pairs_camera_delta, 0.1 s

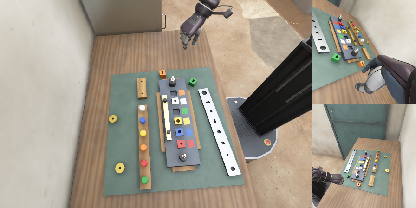R 137 -241 661, 2 47 88, -80 54 -27, 19, tips 12 18 105, 13 62 106, 5 36 62, -8 34 55, -18 33 50. Base. Camera 599, -3 -46 -89

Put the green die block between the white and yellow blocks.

position x=+7 y=+48 z=-17 rotation rx=+0.2 ry=-2.3 rz=-5.6 grip=+1 thumb thumb_x=+1 thumb_y=+0 thumb_z=+0 index index_x=+0 index_y=-1 index_z=+0 middle middle_x=+0 middle_y=+0 middle_z=+0 ring ring_x=+0 ring_y=+0 ring_z=+0 little little_x=+0 little_y=+0 little_z=+0
